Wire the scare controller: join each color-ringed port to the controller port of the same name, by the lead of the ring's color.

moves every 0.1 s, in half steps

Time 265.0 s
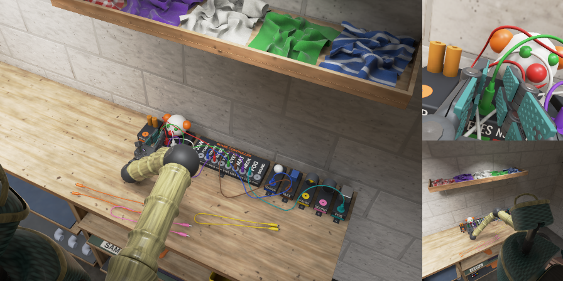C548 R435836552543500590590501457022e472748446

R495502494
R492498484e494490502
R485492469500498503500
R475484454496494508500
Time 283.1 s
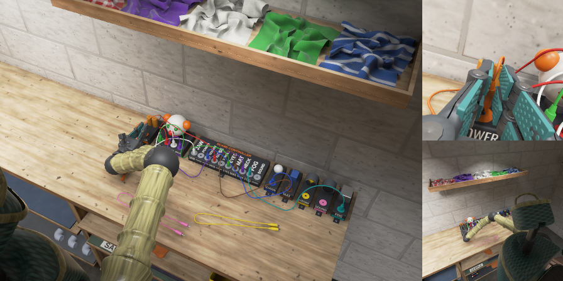C548 R416834562543498590590500457012e456754449

R500512500
R500504500e497488503
R500488500e500476503
R499474498e508476501
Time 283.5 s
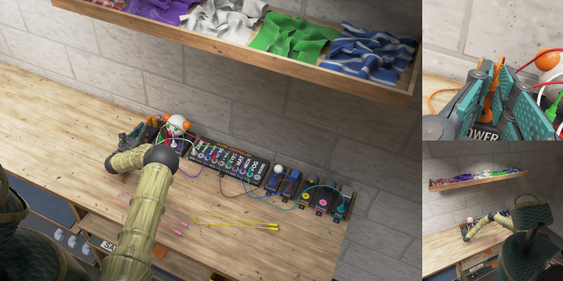C548 R416834562543500590590500457012e456751449

R500468500e510478500
R500478500e503484500
R500490500
hold
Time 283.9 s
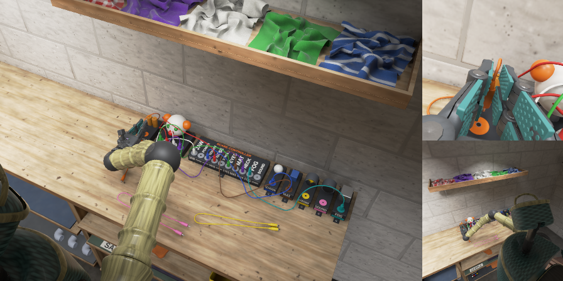C548 R416829562543500590590500457012e457747449

hold
R499508498
R499518498
R499526498
